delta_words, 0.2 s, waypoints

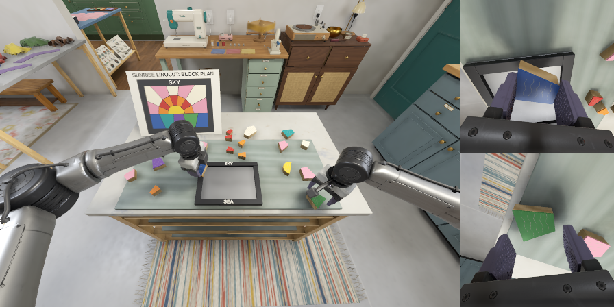R 323 509 228, -1 100 0, -61 0 80, 66. L -120 483 318, 6 100 8, 26 -9 96, 52. Base. Head 0 52. Camera 1318, 0 78 62, 100 0 0

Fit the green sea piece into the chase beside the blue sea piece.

R right 0 L right 50 near 18 tipnear 1 ccw 3 close 6 B500500500
